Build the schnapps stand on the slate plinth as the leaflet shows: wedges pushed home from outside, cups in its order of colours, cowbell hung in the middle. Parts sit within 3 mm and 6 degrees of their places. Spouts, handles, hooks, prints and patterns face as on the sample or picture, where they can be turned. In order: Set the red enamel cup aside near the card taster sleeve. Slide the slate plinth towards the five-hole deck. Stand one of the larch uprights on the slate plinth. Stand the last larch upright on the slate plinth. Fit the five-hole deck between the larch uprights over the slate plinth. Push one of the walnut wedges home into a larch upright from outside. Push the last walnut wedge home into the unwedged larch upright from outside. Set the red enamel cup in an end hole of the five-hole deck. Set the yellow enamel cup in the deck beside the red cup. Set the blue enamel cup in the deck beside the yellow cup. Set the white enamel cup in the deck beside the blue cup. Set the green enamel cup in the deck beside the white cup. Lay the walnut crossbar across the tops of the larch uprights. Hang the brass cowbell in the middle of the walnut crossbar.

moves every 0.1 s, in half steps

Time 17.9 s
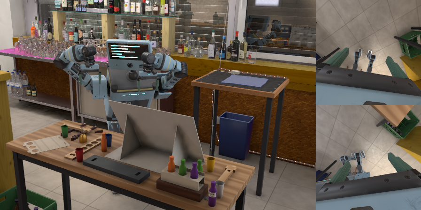C518 R393646812499600501404500471110e337615859 L488654806500600500404500472110e543628852

hold
R500498500 L500498500
R499490502e501490503 L500490500e500500496
R499482502e500478506 L499480502e498498493
R499474502e500470506 L499472502e498488495
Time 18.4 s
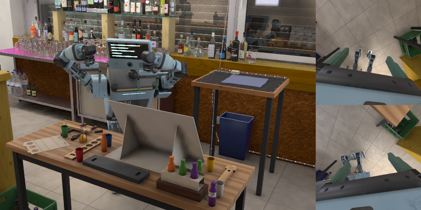C518 R393643812500600500404500471110e337612859 L488652806500600500404500472110e542627851

R499468502e502462507 L499468502e496480499
R500460500e503456508 L500462500498500499500e494472500
R500454500498500499500e503452508 L500454500e491468501
R500448500e505450509 L500448500e488464502
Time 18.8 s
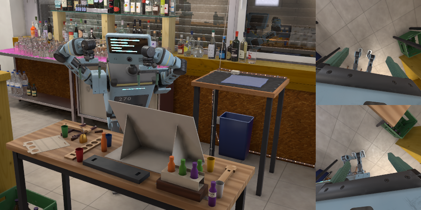C518 R393635812500600500404500471110e338603861 L488643806500600499404500472110e541622851

R500450500e506450507 L500450500e488462502
R500460500e505454504 L500458500e492464503
R500462500e503458503 L500462500e494466504
R500462500e503458503 L500462500e494466504
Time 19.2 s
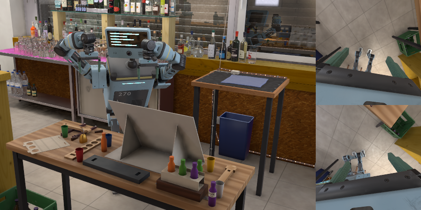C518 R393625812500600500404500472110e339593862 L488633807500600499404500472110e539613852

R500458500e505456504 L500458500e492462503
R500458500e505456504 L500456500e491460505
R500460500e503458503 L500460500e493462506
R500462500e503460503 L500464500e496462505
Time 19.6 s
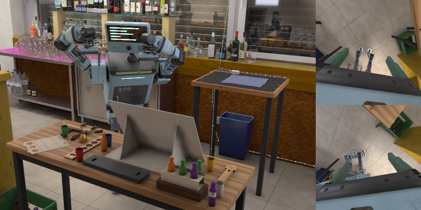C518 R393616812500600500404500471110e340583863 L488625807500600499404500472110e537605853

R501464498e504462501 L501464498e496462505
R500464500e504462501 L500462500e495462507
R500462500e503462503 L500462500e495462507
R500462500e503460503 L498462499e494462504
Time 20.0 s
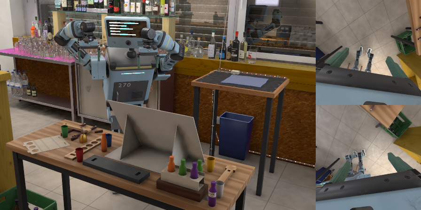C518 R393607812500600500404500472110e340575864 L488615807500600499404500472110e536597855

R500458500e503458503 L498458499e493460506
R500458500e503458503 L500458500e495458507
R500462500e503460503 L500462500e496460505
R500458500e502458505 L500460500e495460507
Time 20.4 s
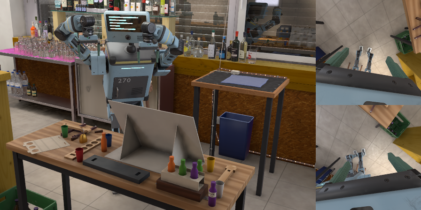C518 R393598812500600500404500471110e341566865 L488606807500600499404500472110e535588856

R499456502e502456505 L500456500e493458506
R499456502e502456505 L500456500e493456506
R500458500e502456505 L499456502e495458507
R500460500e502456505 L500458500e495458507
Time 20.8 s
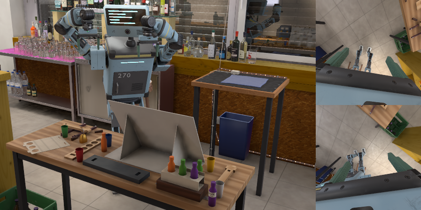C518 R393590813500600500404500472110e342556866 L487598807500600499404500472110e533578857

R500458500e502454507 L500458500498500499500e494456509
R500458500e502452507 L500458500e493458508
R500456500e502450507 L500456500e490456509
R500460500e502450507 L500460500e490458509
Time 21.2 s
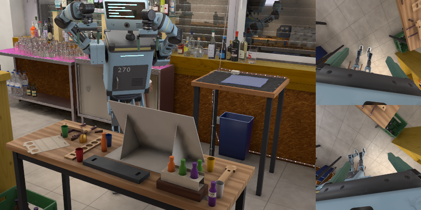C518 R393580813500600500404500471110e342545867 L488588807500600499404500472110e532569859

R500460500e503450510 L500460500e489458511
R500464500e503452508 L500464500e487460512
R501470498e502454505 L500470500502500501500e487464512
R501480496e503462503 L501482498e489472511
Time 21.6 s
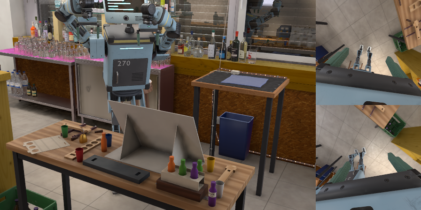C518 R393571813500600500404500472110e343535869 L488579807500600499404500472110e529560862

R501490496e503476499 L500492494e491484507
R501500496502500501500 L500502494502500501500
L501502498
R500498500
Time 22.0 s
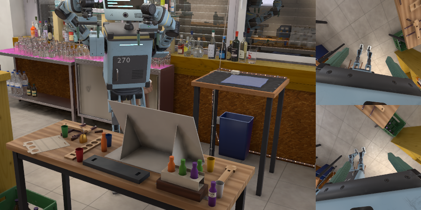C518 R393571812499600501404500471110e344532868 L488580806500600501404500472110e528559862

hold
hold
hold
R498498499
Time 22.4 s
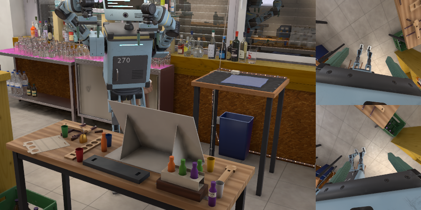C518 R393570812500600501404500471110e343532868 L488579806500600500404500472110e528558862

R494498500
R486496499498504499500
R477498499496506499500
R468498498494506498500
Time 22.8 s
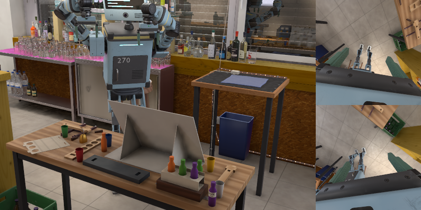C518 R391570811500600500404500473110e341533869 L488579806500600500404500472110e528558862

R461500495493508497500e474508522
R452502496493510497500e471510525
R448504497493510497500e466518527
R443510497491510494500e462526526
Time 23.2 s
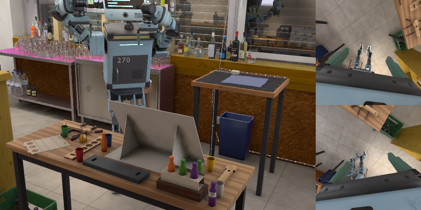C518 R380571811502600494402501480110e335536874 L488579806500600500404500472110e528558862

R439512497491512494500e457530528
R436516499491512494500e454534529
R436522499491512494500e455540527
R439530497492510493500e456548526
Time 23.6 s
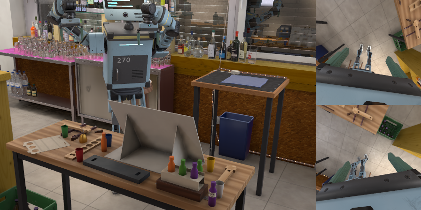C518 R367575810506599487401505489110e325544880 L488579806500600500404500472110e528558862

R442536494490510492500e454554525
R446542494491508490500e455560521
R457546494491506490500
R467554491493502491500
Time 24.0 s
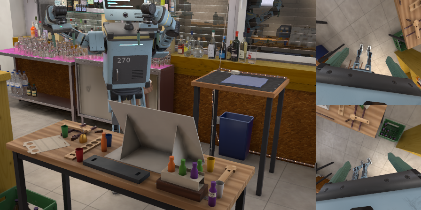C518 R355584809513597480401512494110e315557884 L488579806500600500404500472110e528558862

R480556486493500491500
R494558483493498491500
R508556480490494492500e480570486
R522554476490492492500e482580474
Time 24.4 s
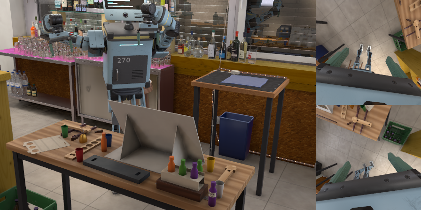C518 R354597805521594474402519491110e309573883 L488579806500600500404500472110e528558862

R537552472490490494500e490576464
R549552468490490494500e498568461
R561552466491490494500e506560453
R567544466491490496500e509548450
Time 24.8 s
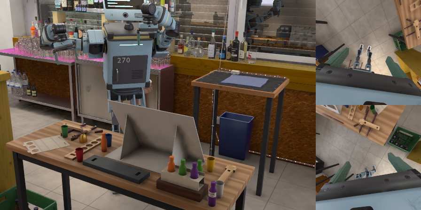C518 R362607799527591469404523483110e308588874 L488579806500600500404500472110e528559862

R574540469488490497500e515542450
R580536471490490498500e519534445
R586530473490490498500e524526445
R593524476487488499500e526518446
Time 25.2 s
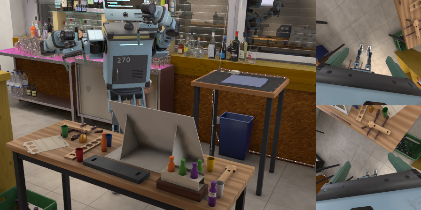C518 R378615793531588465406523475110e313596862 L488579806500600500404500472110e528558862

R590520484487488501500e529512447
R586510489487486501500e531506450
R584506494486486503500e529498453
R581504497486486503500e530490456
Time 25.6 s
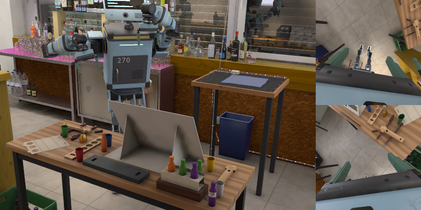C518 R400619789534585459409518461110e320597851 L488579806500600500404500472110e528558862

R575500500486486503500e531484460
R568500503486486503500e528486466
R562496505486486503500e527484470
R555498507488488504500e526484472
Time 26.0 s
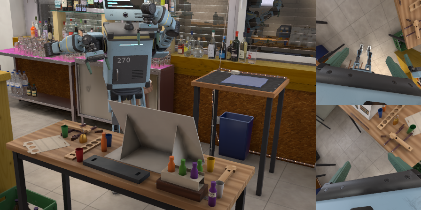C518 R416619790536581454414511450110e326594843 L488579806500600500404500472110e528558862

R549498506488490504500e525482475
R540498507490490505500e521482480
R536496508490490503500e519482484
R529498507492492503500e516484487
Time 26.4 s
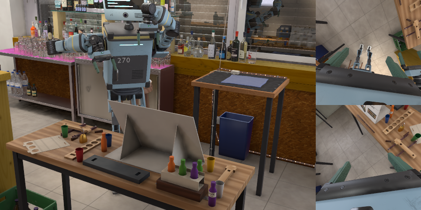C518 R425619791538578450418504443110e331590838 L488579806500600500404500472110e528558862

R521498506495496502500e513488490
R516498504495496502500e509490493
R510502502
hold
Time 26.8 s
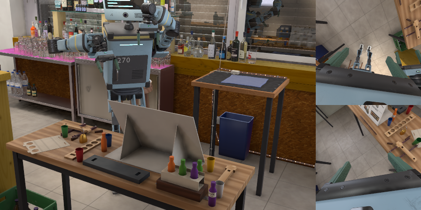C518 R429619792538577448419500441110e333588836 L488579806500600500404500472110e528558862

R502500501
hold
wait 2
B501500499
B504502498
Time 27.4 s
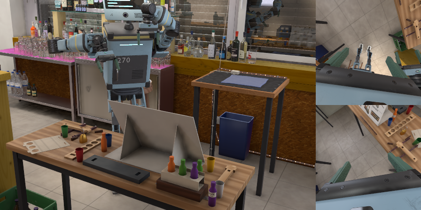C518 R429619792538577448419500441110e334588836 L488579806500600500404500472110e528558862

B509504495
B514506492
B519508489
L501502496 B524510486
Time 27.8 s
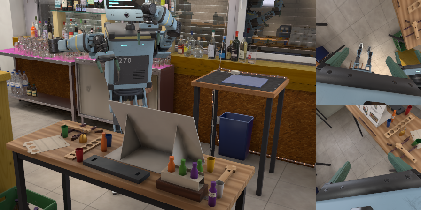C518 R430619788537577447418500443110e335588834 L489579800500600500403500474110e530558856

B528512484
B532514481
B537515479
B541517476
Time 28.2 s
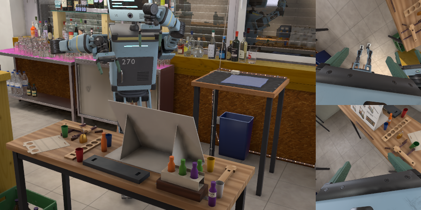C518 R432618777534577445415500448110e340588828 L491579786500600500402500480110e536558839

B545519474
B549520472
B553521470
B556522468
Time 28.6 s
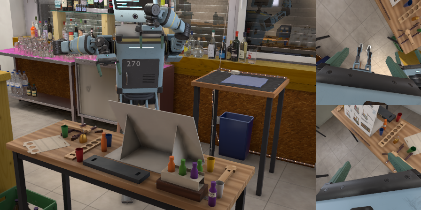C518 R433618761529577443411500455110e346588819 L493579765500600500401500488110e542558813

B557523467
B560524465
B563525463
B564526463
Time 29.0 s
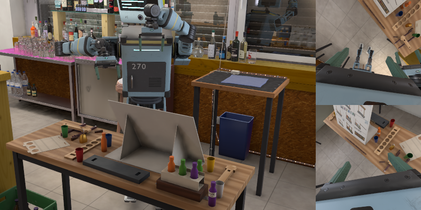C518 R433618743523577440407500464110e353588808 L493579741500600500400500497110e547558781

B566526462
B567526462
B568527461
B569528460
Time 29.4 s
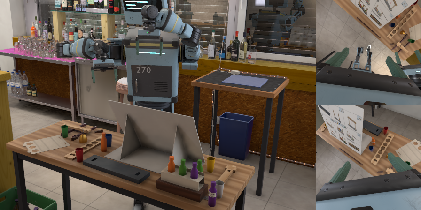C518 R430619717515577438403500476110e359588794 L490579708500600500401500510110e548558744

B569527460
B567527462
B567527461
B566526462
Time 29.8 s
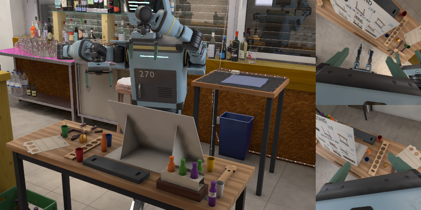C518 R425619695508577436401500488110e363588780 L483579678500600500403500522110e545558707

B565525463
B562525464
B561525465
R499500502 B558523467
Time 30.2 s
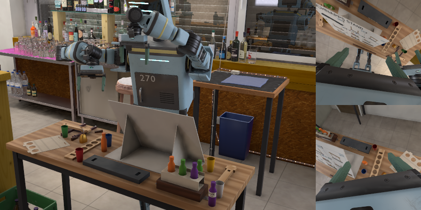C518 R417619675501577436400500499110e365588766 L473579651500600500406500533110e538558674

B555522468
B551521470
B548520472
B545518474
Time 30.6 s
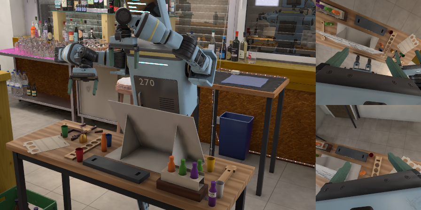C518 R409619659495577436400500508110e366588754 L463579630500600500409500542110e530558647

B541517476
B536515479
B533514481
B528512484
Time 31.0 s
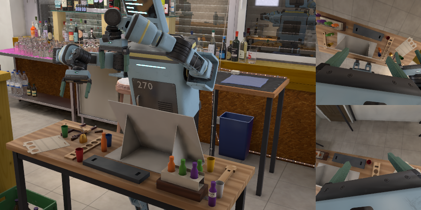C518 R403619647491577437401500515110e366588746 L454579616500600501412500548110e522558628

B523510487
B518507490
B513505492
B508504495
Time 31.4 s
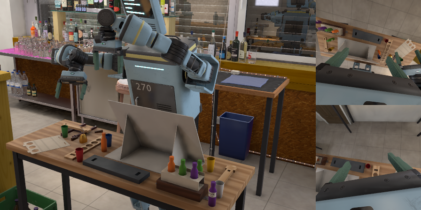C518 R399619642489577437402500518110e366588742 L450579609500600501414500550110e518558618

hold
hold
hold
hold
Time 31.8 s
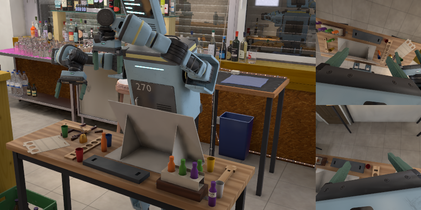C518 R399619642488577437402500519110e366588741 L449579608500600500414500551110e517558617

hold
hold
hold
hold
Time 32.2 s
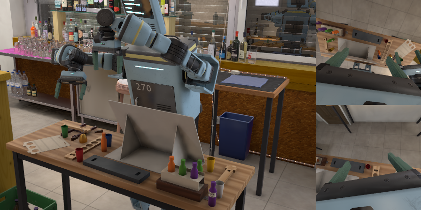C518 R399619642488577437402500519110e366588741 L449579608500600500414500551110e517558617

hold
hold
R503516499501502498500
R505534498505506493500
R510560495511520483500
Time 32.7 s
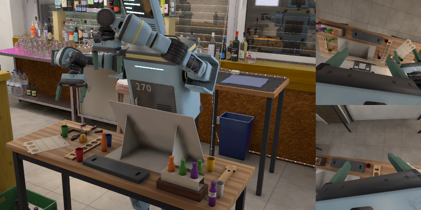C518 R399624641489579439403503523110e366589740 L449579608500600500414500551110e517558617

R513582494519534473500
R515594495527544465500
R517594496532552463460e509522439
R517592496532558467460e513520434
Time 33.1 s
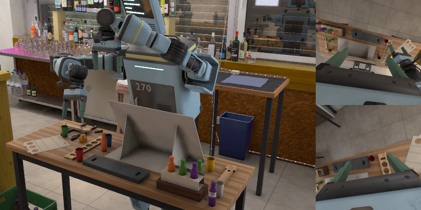C518 R403644640493592461420518557096e367594729 L449579608500600500414500551110e517558617

R519594497533562470460e516528433
R519590497534562475469e520534433
R517590494537562478500e526536433
R516584493532556485500e529536438
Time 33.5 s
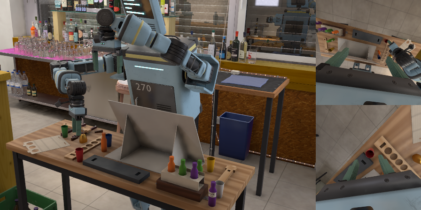C518 R407663639498599489458509590058e371601715 L449578608500600500414500551110e517558617

R517584496527548491500
R512568498517530496500
R503540497507512498500
R501520498
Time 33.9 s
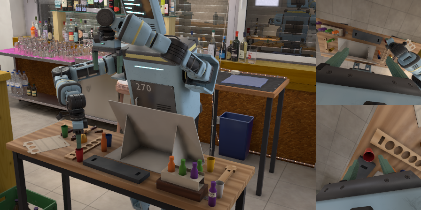C518 R409676639500600501477499597058e376608707 L449579608500600500414500551110e517558617

hold
hold
hold
hold
R499506502
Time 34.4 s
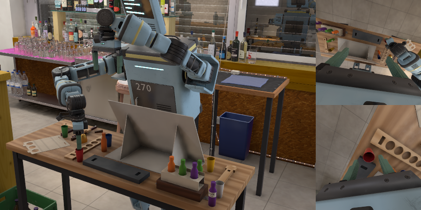C518 R409676638500600501476499597058e376609706 L449579608500600500414500551110e517558617

R501516503
R501530503
R500538500498502499500
R500534500
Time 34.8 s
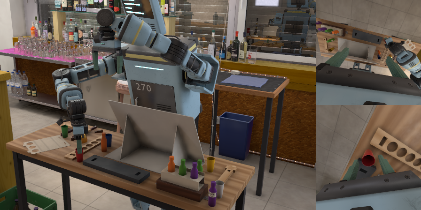C518 R409682639500600500477500597058e376612707 L449579608500600500414500551110e517558617

R500522500
hold
R500504500
R500500500500500500460
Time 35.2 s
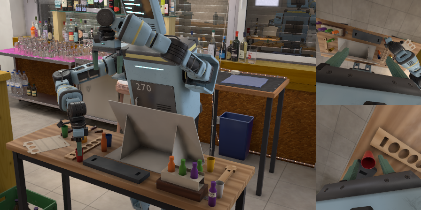C518 R409685639500600500477500597058e377613707 L449579608500600500414500551110e517558617

R500500500500500500460
R500500500500500500460
R500500500500500500461
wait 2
R500486500
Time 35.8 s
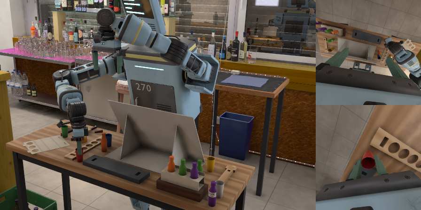C518 R409685639500600500477500597035e377613707 L449579608500600500414500551110e517558617

R498472506500502500500e494480504
R488456521500512500500
R476450540500524500500
R462454558501540498500
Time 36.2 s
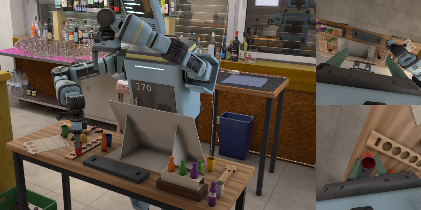C518 R406677643500600499486501599035e373609712 L449579608500600501414500551110e518558617

R453468572501554498500
R448484578500558500500
R445500579502556501500e478488588
R447518574502548501500e485494582
